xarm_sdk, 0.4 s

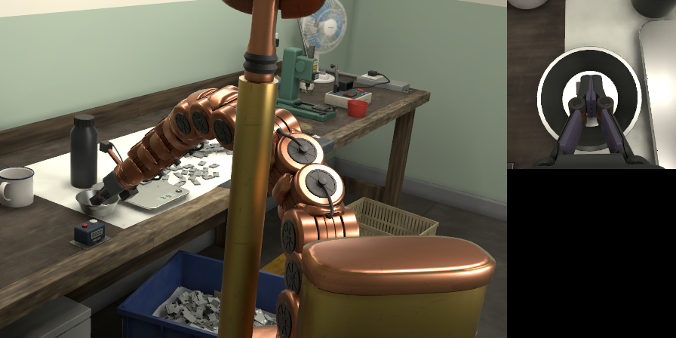R 752 359 777, 51 51 -69, 70 -71 0, 0. Camera -912 412 1488, 91 -25 -34, -23 -97 9
arm.set_servo_cartesian([751.9, 358.9, 777.3, -179.9, -46.4, 44.7])
arm.set_gripper_position(0)

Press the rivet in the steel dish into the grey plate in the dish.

arm.set_servo_cartesian([750.6, 360.7, 785.3, -179.9, -44.3, 45.2])
